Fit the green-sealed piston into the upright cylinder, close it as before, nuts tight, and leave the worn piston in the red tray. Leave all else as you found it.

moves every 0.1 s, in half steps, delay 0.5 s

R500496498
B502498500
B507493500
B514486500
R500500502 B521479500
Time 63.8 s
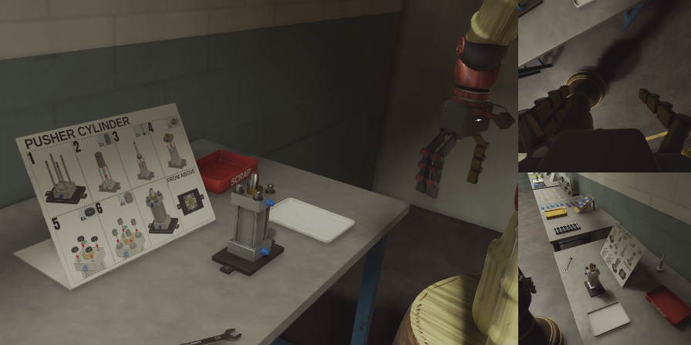C522 R606606511500600499582500557132e603462437

B528473500
B534467500
B538461500
B542457500
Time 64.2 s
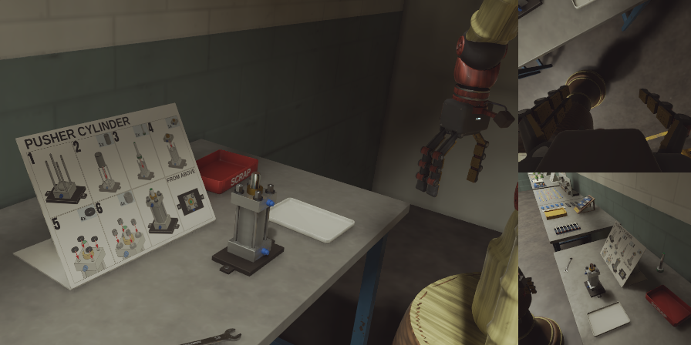C522 R607605514500600500582500557132e603462441

B545455500
B547454501
B547453501
B546454500
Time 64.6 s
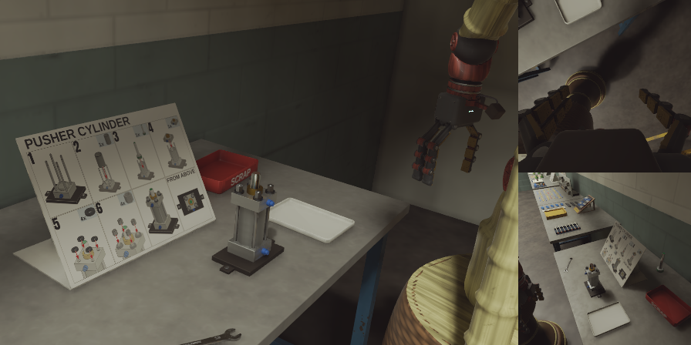C522 R609606532500600499582500557132e606462459

B544457500
B541460500
B536464500
B530469500
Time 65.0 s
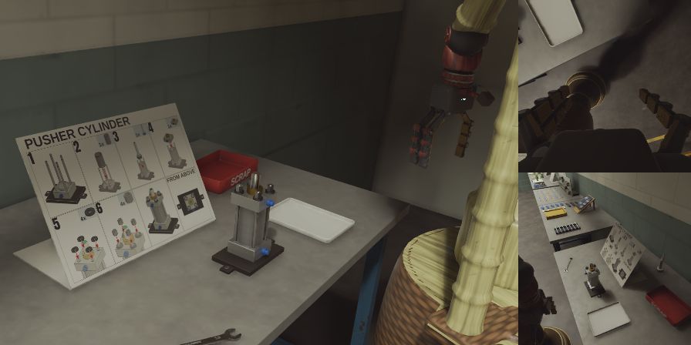C522 R614606558500600499582500557132e611462484

B524476500
B518483500
B510490500
hold
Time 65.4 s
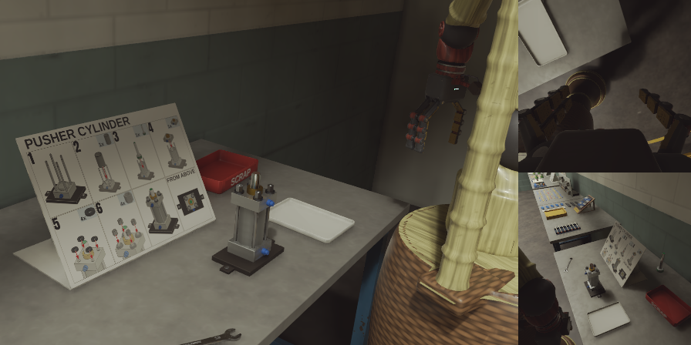C522 R618606581500600499582500557132e615462507

hold
hold
hold
hold
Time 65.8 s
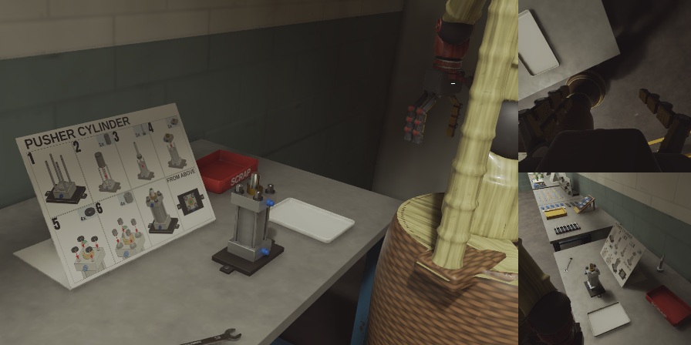C522 R620606592500600499582501557132e616462517

R491498494500502500460
R478494486502504500460
R465492479502506500460
R454492475502510500500
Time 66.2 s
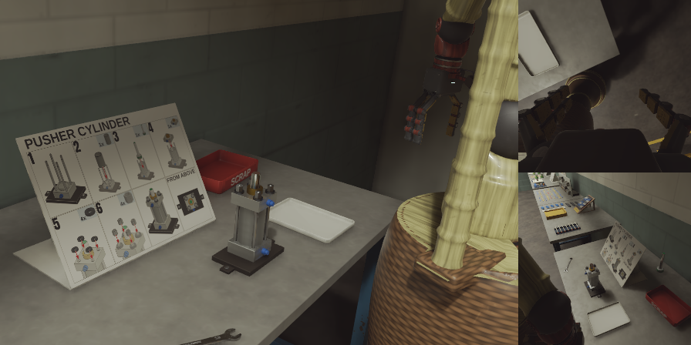C522 R620605591500600499582500557132e617462518

R429494464500514500500
R407494454500518502460
R390492445500520502460
R385490442500522502460
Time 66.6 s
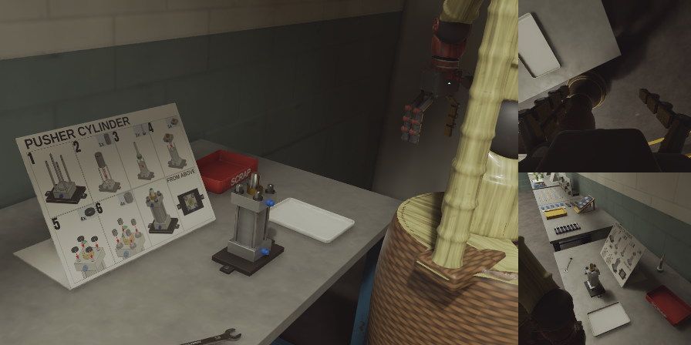C522 R617605590500600500583500555132e615462516

R381490439500522502460
R381490441499522504460
R381490441497522504460
R383490441497524504460
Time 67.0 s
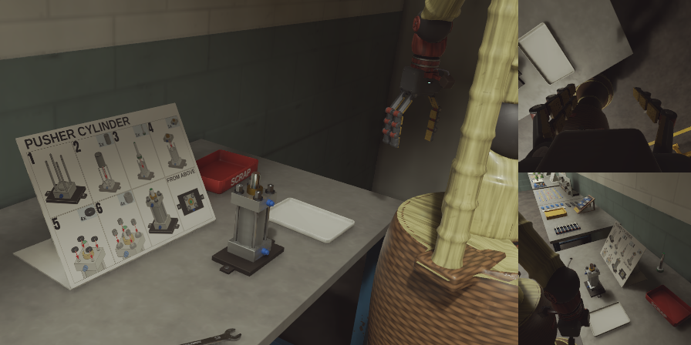C522 R600604582501600501589499545105e610460509

R383490441497524504460
R383490441499522504500
R383490441499522504500
R383490441497524506500
